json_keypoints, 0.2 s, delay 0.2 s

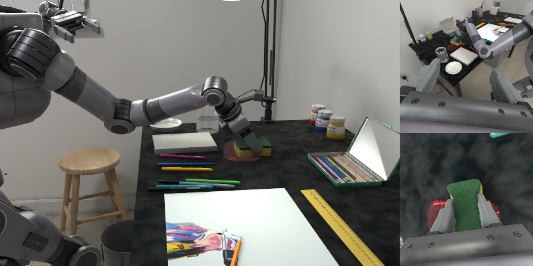R 497 -568 783, 57 -24 -78, -60 -77 -21, 43. L 399 50 1062, -1 -94 -33, -97 9 -23, 94. Camera -412 -1098 1158, 74 59 -32, 62 -78 0
{"right": {"points": [427.6, -538.8, 876.6, 515.5, -543.7, 789.2, 477.6, -592.1, 776.3]}, "left": {"points": [399.8, 163.1, 1101.6, 343.7, 54.9, 1048.6, 454.1, 44.7, 1075.2]}}

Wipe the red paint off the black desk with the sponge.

{"right": {"points": [469.3, -498.5, 875.4, 557.0, -503.7, 788.2, 520.3, -550.7, 775.4]}, "left": {"points": [400.0, 163.0, 1101.5, 343.9, 54.8, 1048.5, 454.3, 44.6, 1075.2]}}
